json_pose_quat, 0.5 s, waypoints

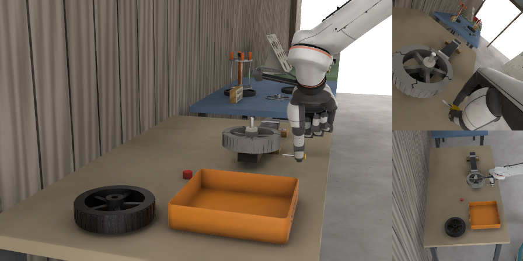R 662 -258 58, 0 0 -100, 27 -96 0, 1, tips 22 50 176, 23 81 178, 9 64 88, -14 61 79, -32 60 72. Camera 269 808 382, 54 -81 -24, -83 -55 0
{"arm": {"position": [0.662, -0.258, 0.058], "rotation": [0.002, 0.991, 0.137, -0.001], "gripper": 0.001, "thumb": [0.022, 0.050, 0.176], "index": [0.023, 0.081, 0.178], "middle": [0.009, 0.064, 0.088], "ring": [-0.014, 0.061, 0.079], "little": [-0.032, 0.060, 0.072]}}

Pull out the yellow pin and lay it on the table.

{"arm": {"position": [0.662, -0.257, 0.023], "rotation": [0.003, 0.991, 0.137, 0.000], "gripper": 0.000, "thumb": [0.023, 0.057, 0.174], "index": [0.024, 0.074, 0.176], "ring": [-0.015, 0.062, 0.079], "little": [-0.031, 0.060, 0.072]}}
